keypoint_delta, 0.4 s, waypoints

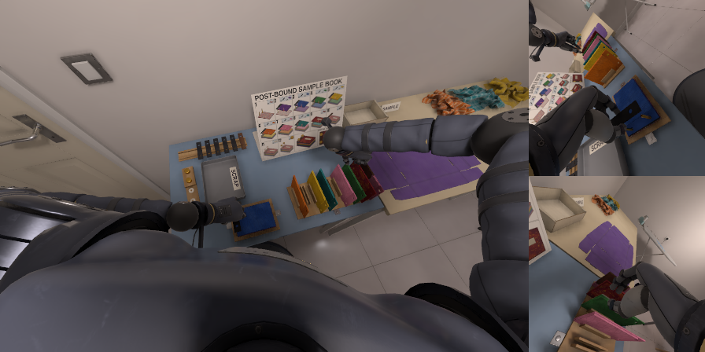R 342 590 366, 18 98 -5, 95 -16 27, 16, tips 15 31 125, 24 62 125, 7 62 125, -10 40 66, -22 39 59. L -104 626 153, -4 99 16, -97 0 -26, 10, tips 15 -29 125, 16 -64 125, 7 -44 67, -10 -42 59, -22 -40 53. Base. Head 13 63. Camera 736, 0 89 45, 100 0 0

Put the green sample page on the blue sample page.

R499528499500500499500500499t500500500i500501500m499500500r500500500l500500500 L476527495547501511528495506t501493499i501506499m500500500r500500500l501500501 B500500500
